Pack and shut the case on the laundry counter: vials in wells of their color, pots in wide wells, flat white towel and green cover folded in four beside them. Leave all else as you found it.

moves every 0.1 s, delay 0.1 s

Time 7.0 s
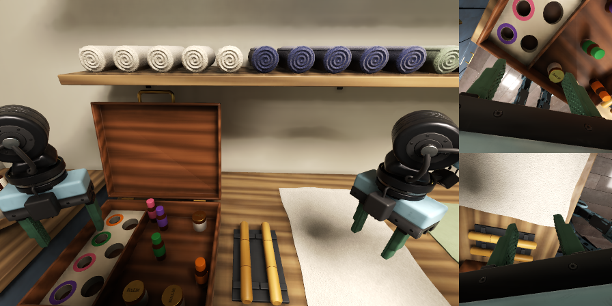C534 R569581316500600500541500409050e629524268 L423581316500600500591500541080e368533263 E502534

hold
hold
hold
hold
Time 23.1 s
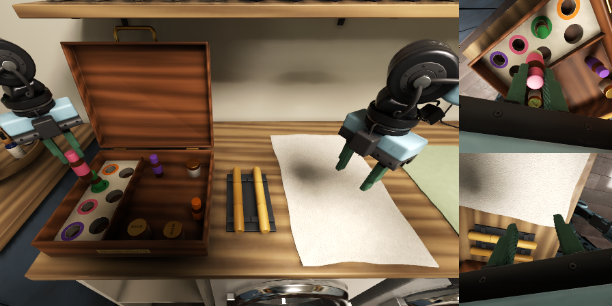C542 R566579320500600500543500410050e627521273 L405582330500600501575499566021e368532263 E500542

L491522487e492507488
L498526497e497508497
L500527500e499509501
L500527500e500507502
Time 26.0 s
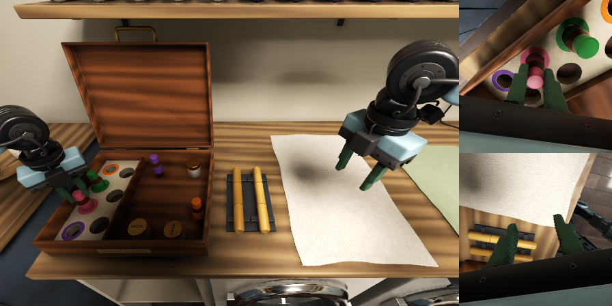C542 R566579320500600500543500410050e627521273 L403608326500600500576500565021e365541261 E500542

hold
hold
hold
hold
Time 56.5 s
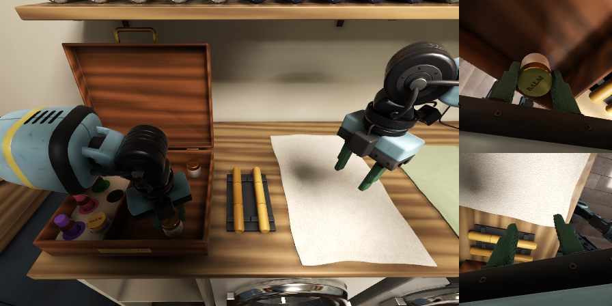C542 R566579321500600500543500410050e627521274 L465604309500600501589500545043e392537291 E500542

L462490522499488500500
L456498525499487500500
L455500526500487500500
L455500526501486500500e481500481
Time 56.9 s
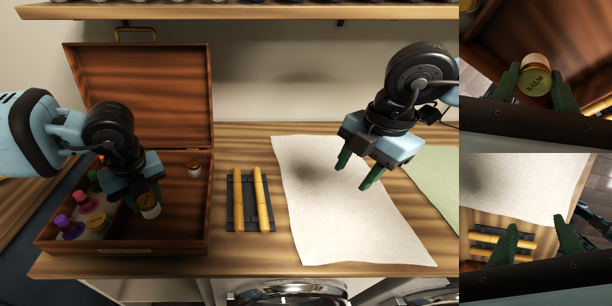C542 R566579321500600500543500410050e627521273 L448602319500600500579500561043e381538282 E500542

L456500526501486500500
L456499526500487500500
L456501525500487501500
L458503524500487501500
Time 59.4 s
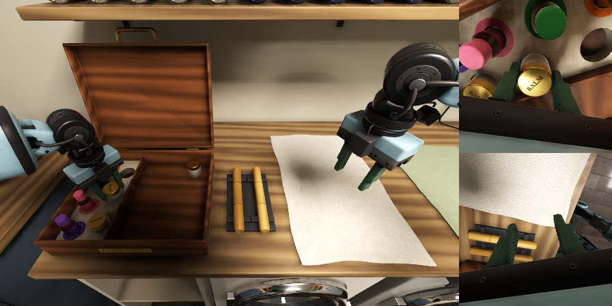C542 R566580321500600500543500410050e627521274 L417616335500600500556500583043e374544275 E500542

L501506500
L501506500
L501506500
L501505500
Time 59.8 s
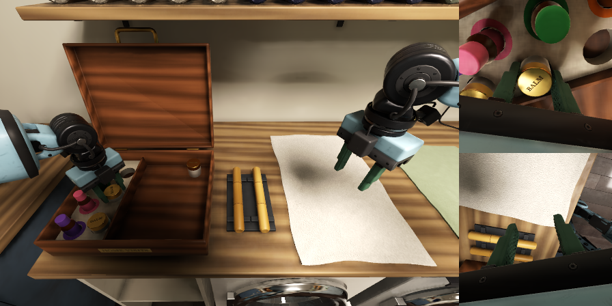C542 R566580321500600500543500410050e627521274 L417619335500600500556500583043e374545275 E500542

L501504500
L500500500
hold
hold
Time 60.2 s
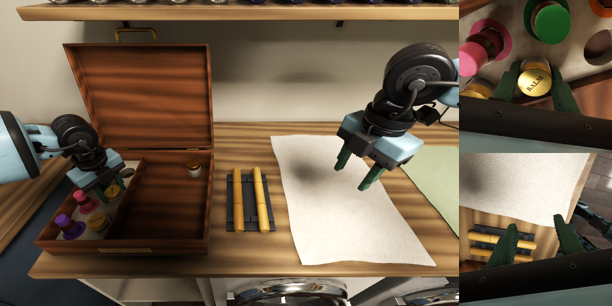C542 R566580321500600500543500410050e627521274 L417619335500600500556500583043e374545275 E500542

hold
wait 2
L501500500500499500516
hold
hold
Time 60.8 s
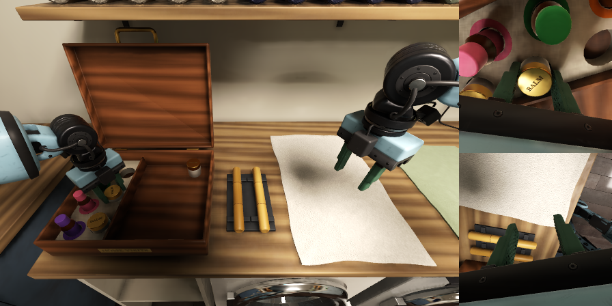C542 R566580321500600500543500410050e627521274 L417619335499600500556500583043e374545275 E500542

hold
hold
hold
L500491500
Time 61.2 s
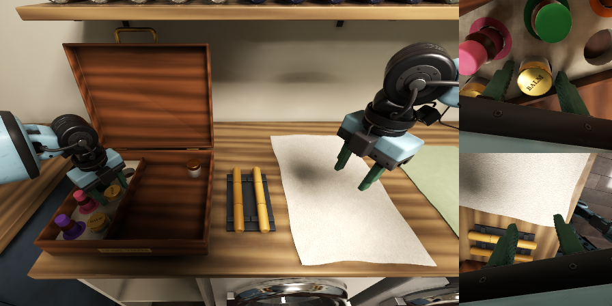C542 R566580321500600500543500410050e627521274 L417619335500600500556500583059e374545275 E500542

L499473500
L500458501
L503455501
L513463506499502500500
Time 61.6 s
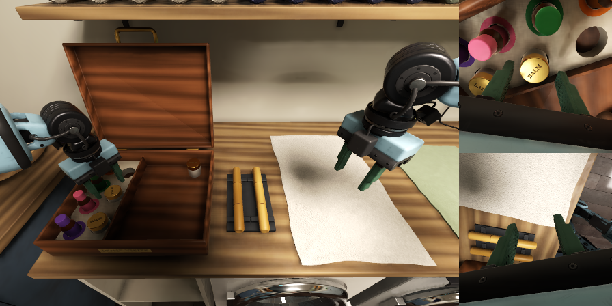C542 R566580321500600500543500410050e627521274 L418606335500600501556500583059e373540274 E500542

L530479515499506500500
L543493523500509500500e531492532
L549501526500509500500e537494534
L550504526500509500500
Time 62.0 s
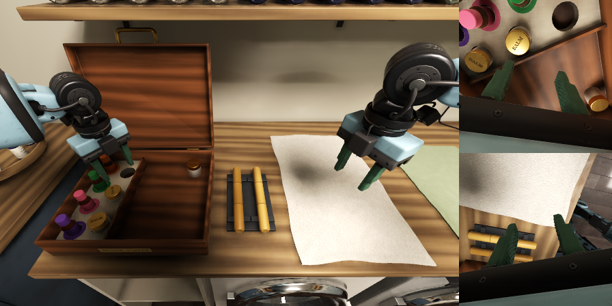C542 R566580321500600500543500410050e627521274 L431598343500600500563500577059e385537286 E500542

L550506525500509500500
L550505526500509500500
L550504526501509500500
L550504526501509499500
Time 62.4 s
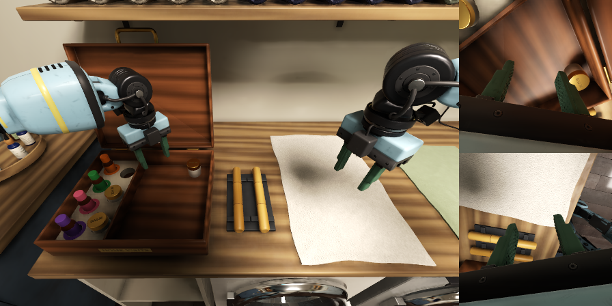C542 R566580321501600500543500410050e627521274 L453600354500600499573501568059e405539299 E500542

L549505526501509499500
L540504521501507500500
L520502510501504500500
L504500503
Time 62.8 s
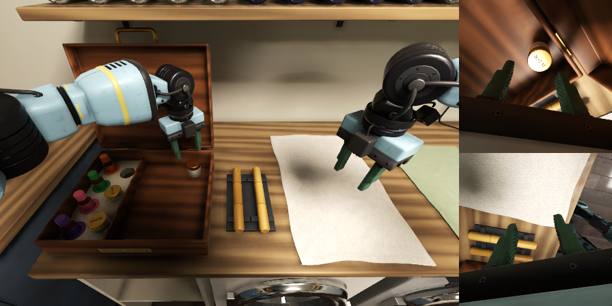C542 R566580321500600500543500410050e627521274 L471602364500600499581500559059e423541305 E500542

hold
L499500500
hold
hold
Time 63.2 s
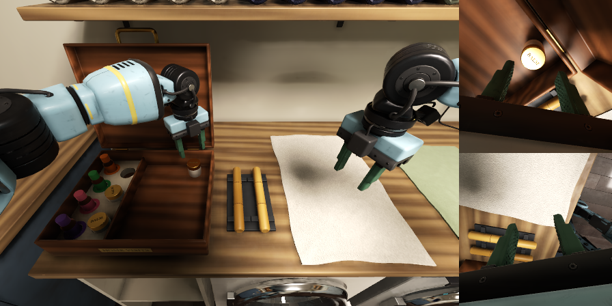C542 R566580321500600500543500410050e627521274 L471602364500600500581500559059e423541305 E500542

L500500501
hold
hold
hold
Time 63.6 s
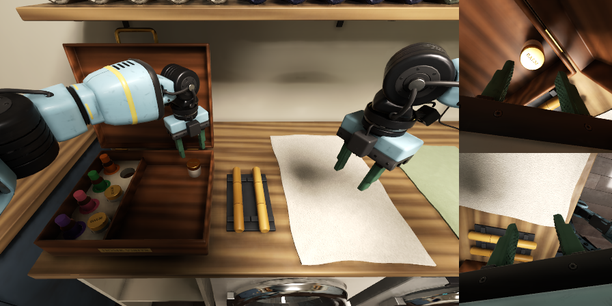C542 R566580321500600500543500410050e627521274 L471602365500600500581500559059e423541305 E500542

L499513500500503500500
L498525500499506500500
L498528499499506501500
L499523500500505500500
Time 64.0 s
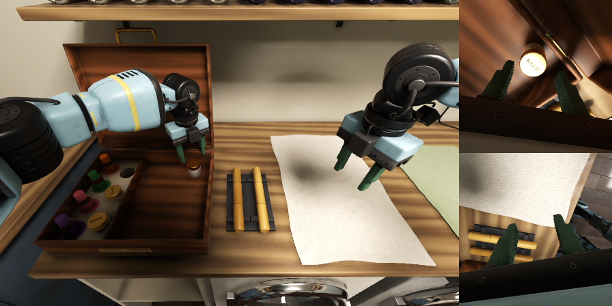C542 R566580321500600500543500410050e627521274 L471610364500600499584501554059e424546305 E500542

L500518500
L499514500
L500512500
L500512499
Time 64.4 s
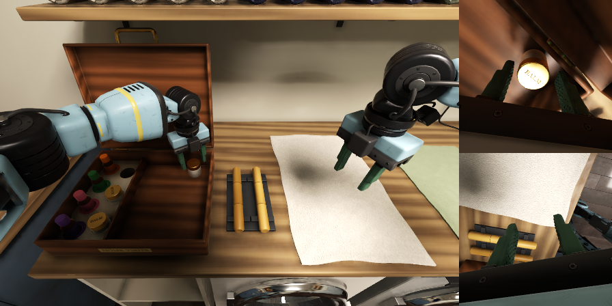C542 R566580321500600500543500410050e627521274 L471617364500600499586500552059e424549305 E500542

hold
L500502500
hold
L500500500500500500460
L501500500500500500460
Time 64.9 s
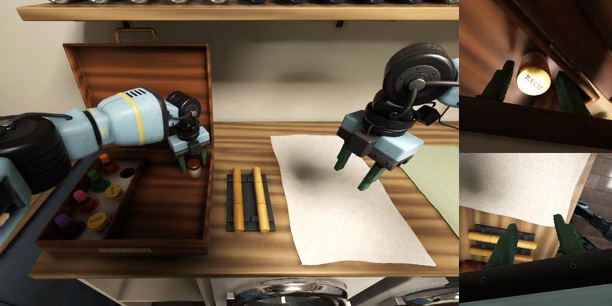C542 R566580321500600500543500410050e627521274 L471619364500600499586500552059e424550305 E500542

L501500500500500500460
L500500500500500500460
L500500500500500500490
L500500500500500500490
L500492500500500500490
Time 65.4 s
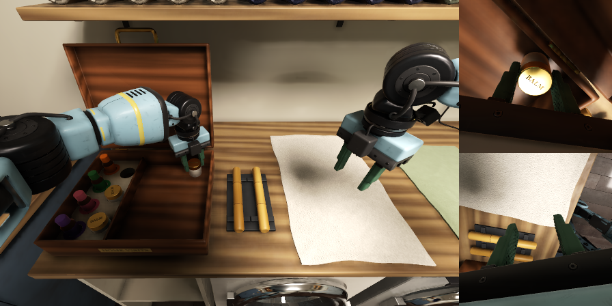C542 R566580321500600500543500410050e627521274 L471619364500600499586500552043e424550305 E500542

L500477500
L497466500e496478500
L492464499500499500500
L480472498500496500500
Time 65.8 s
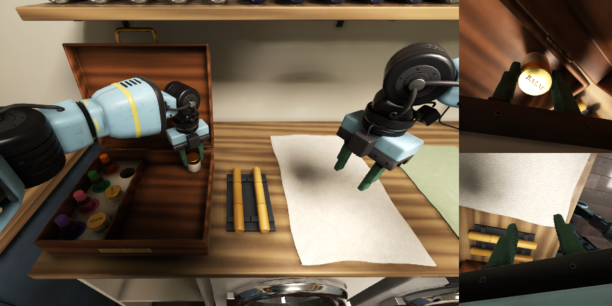C542 R566580321500600500543500410050e627521274 L470608364500600500585500552043e422543305 E500542

L465485497500492500500
L453495497499489500500
L450499496499488500500
L450499496500488500500
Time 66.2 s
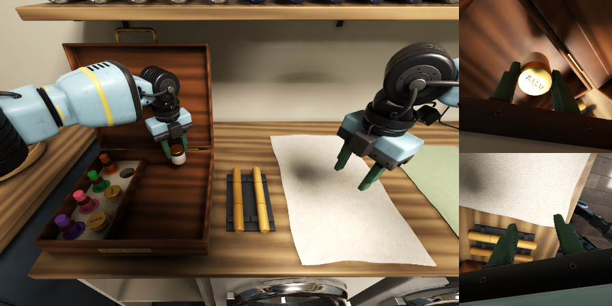C542 R566580321500600500543500410050e627521274 L454602363500600499578500562043e408540300 E500542

L451500496500489501500
L451500496500489501500
L451500496500489500500
L453502496500489500500
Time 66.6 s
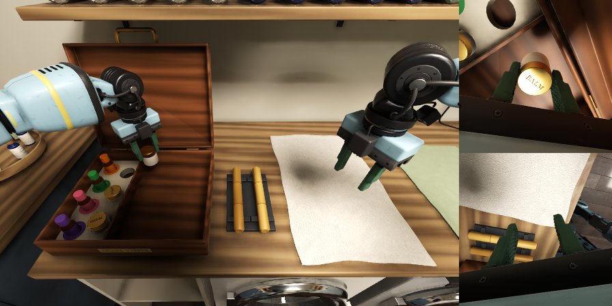C542 R566580321500600500543500410050e627521274 L433602360500600500566500575043e394541293 E500542

L457506496500490500500
L468513497500492500500
L485519499e495505497
L496518500
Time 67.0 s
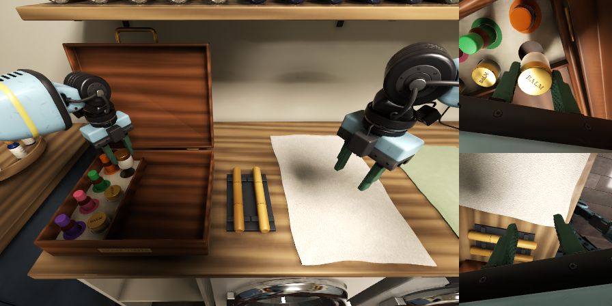C542 R566580321500600500543500410050e627521274 L417606359500600500556500583043e388543289 E500542

hold
hold
L500499500
hold
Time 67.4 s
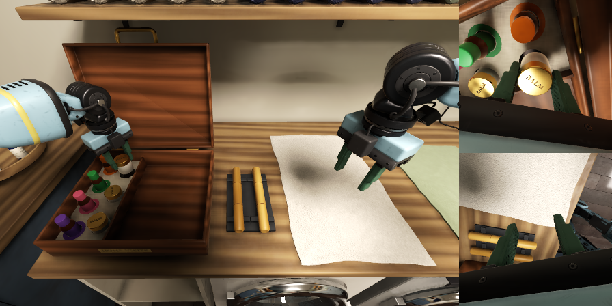C542 R566580321500600500543500410050e627521274 L416610359500600500556500583043e388543289 E500542

L500501499
L501501497
L501502496
L501504497
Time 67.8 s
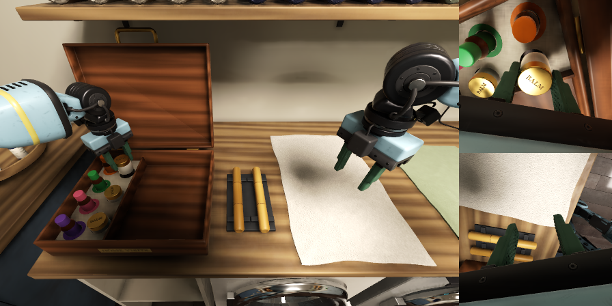C542 R566580321500600500543500410050e627521274 L417610358500600500556500583043e387544288 E500542

L500505499
L500506500
L500506501
L500506500
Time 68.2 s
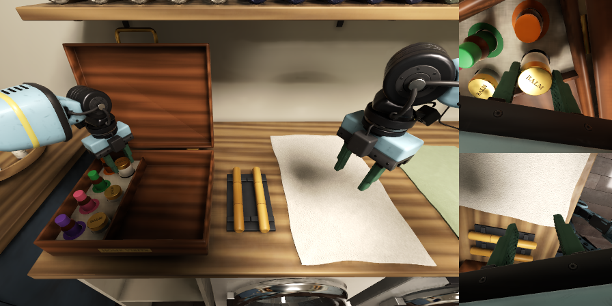C542 R566580321500600500543500410050e627521274 L417613358500600500556500583043e387545288 E500542

L500505500
L500505500
L500505500
L500506500
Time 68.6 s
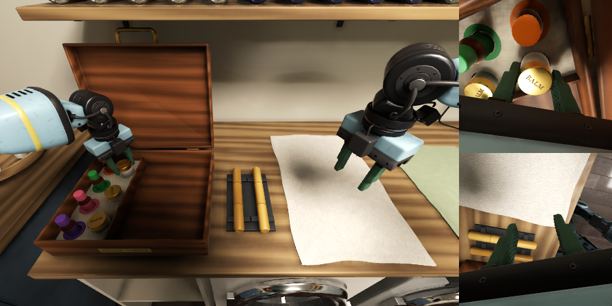C542 R566580321500600500543500410050e627521274 L417615358500600500556500583043e387546288 E500542

L500506500
L501505500
L501505500
L500506500
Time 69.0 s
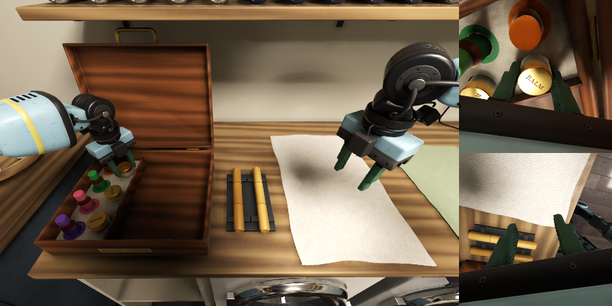C542 R566580321500600500543500410050e627521274 L417618358500600500556500583043e388547289 E500542

L500506500
L500504500
L500500500
hold
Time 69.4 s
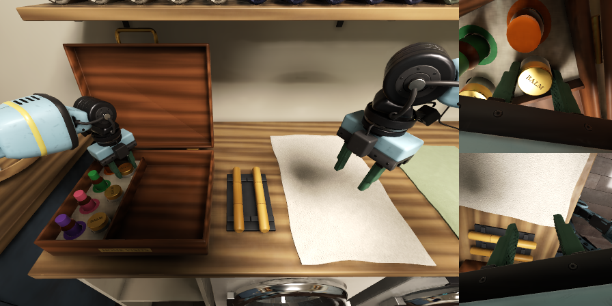C542 R566580321500600500543500410050e627521274 L417619358500600500556500583043e388548289 E500542

hold
hold
hold
hold
R490507519501506502500 L500500500500500500516
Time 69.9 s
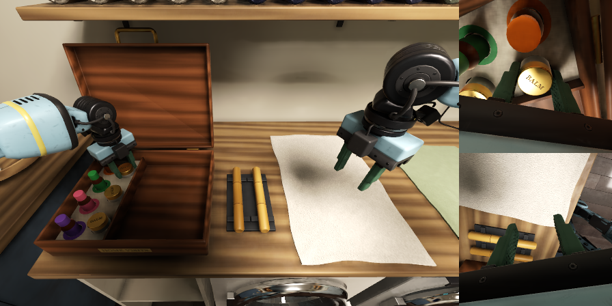C542 R566580321500600500543500410050e627521274 L417618358500600500556500583043e388547289 E500542

R480514538503513503500 L500497500
R476517545503515503500 L500483501
R475517545504515504500e472504528 L500467501
R476517545504515504500e471504526 L501458499
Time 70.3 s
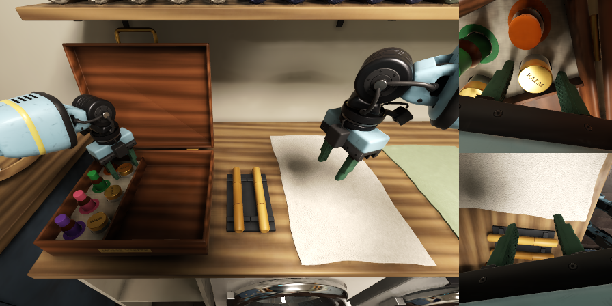C542 R558585336497600504527504404050e617523285 L417613358500600500556500583059e387544288 E500542

R477517545504516504500 L504459499500500500491
R476516546504516504500 L517467500500496500500
R477516543504514504500 L533479500500492499500
R486510527503509502500 L545488500501489498500
